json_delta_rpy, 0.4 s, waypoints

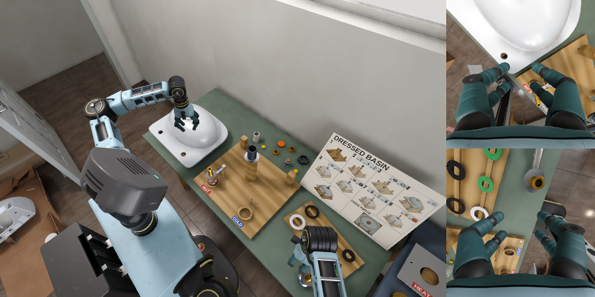R 360 -313 177, 1 1 -100, -98 -22 -1, 51, tips 18 -33 131, 19 33 131, -19 33 131, -19 -33 131. L 411 370 249, 0 0 -100, 81 -59 0, 33, tips 19 25 131, 19 -25 131, -19 -25 131, -19 25 131. Base. Camera 111 -288 1013, 35 47 -81, 74 -67 -7

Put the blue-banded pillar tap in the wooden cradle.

{"right": {"position": {"x": -10.2, "y": -66.5, "z": -15.9}, "rotation": {"roll": -0.9, "pitch": 0.3, "yaw": -0.1}, "grip": 0.46, "index": {"index_x": 0.0, "index_y": -0.1, "index_z": 0.0}, "middle": {"middle_x": 0.0, "middle_y": 0.7, "middle_z": 0.0}, "ring": {"ring_x": 0.0, "ring_y": -0.3, "ring_z": 0.0}}, "left": {"position": {"x": 0.4, "y": -0.1, "z": -0.1}, "rotation": {"roll": 0.1, "pitch": 0.0, "yaw": 0.0}, "thumb": {"thumb_x": 0.0, "thumb_y": 0.2, "thumb_z": 0.0}, "index": {"index_x": 0.0, "index_y": -0.8, "index_z": 0.0}, "middle": {"middle_x": 0.0, "middle_y": 0.1, "middle_z": 0.0}, "ring": {"ring_x": 0.0, "ring_y": 0.4, "ring_z": 0.1}}, "base": {"forward": 0.1, "left": 0.0, "turn_left": 0.0}}
